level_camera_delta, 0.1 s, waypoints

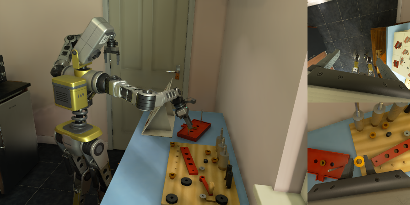R 230 628 1319, 48 87 -10, -20 -1 -98, 30. L -312 400 1927, 0 100 0, 85 0 -53, 110. Base. Camera 1626, 1 35 94, 100 -3 0

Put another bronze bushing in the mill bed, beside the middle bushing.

R543514553500475500490 L500500500 B500500500
